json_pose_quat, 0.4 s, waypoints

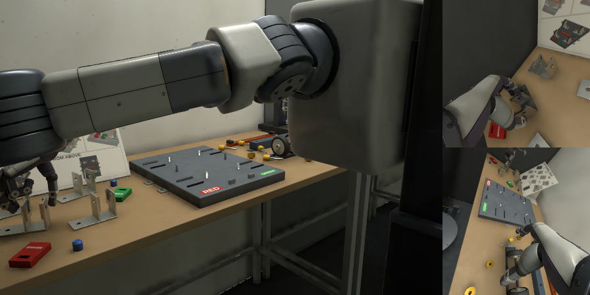R 404 -293 992, 1 0 -100, 47 88 0, 96, tips 15 -12 123, 24 105 124, 6 106 125, -10 40 66, -21 39 60. L 479 502 880, 0 -1 -100, -37 -93 1, 56, tips 15 -12 124, 23 -82 126, 7 -82 125, -10 -40 66, -21 -39 60. Base. Camera -287 601 1164, 76 -60 -25, -62 -78 -2
{"right": {"position": [0.404, -0.293, 0.992], "rotation": [0.004, 0.242, 0.970, -0.001], "gripper": 0.096, "thumb": [0.015, -0.012, 0.123], "index": [0.024, 0.105, 0.124], "middle": [0.006, 0.106, 0.125], "ring": [-0.010, 0.040, 0.066], "little": [-0.021, 0.039, 0.060]}, "left": {"position": [0.479, 0.502, 0.880], "rotation": [0.003, 0.982, -0.188, 0.000], "gripper": 0.056, "thumb": [0.015, -0.012, 0.124], "index": [0.023, -0.082, 0.126], "middle": [0.007, -0.082, 0.125], "ring": [-0.010, -0.040, 0.066], "little": [-0.021, -0.039, 0.060]}, "base": [0.000, 0.000, 0.000]}

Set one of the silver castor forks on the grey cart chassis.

{"right": {"index": [0.024, 0.106, 0.124], "middle": [0.005, 0.106, 0.125], "ring": [-0.010, 0.040, 0.067]}, "left": {"position": [0.479, 0.502, 0.877], "gripper": 0.050, "thumb": [0.015, -0.018, 0.124], "index": [0.023, -0.077, 0.126], "middle": [0.007, -0.077, 0.126]}}
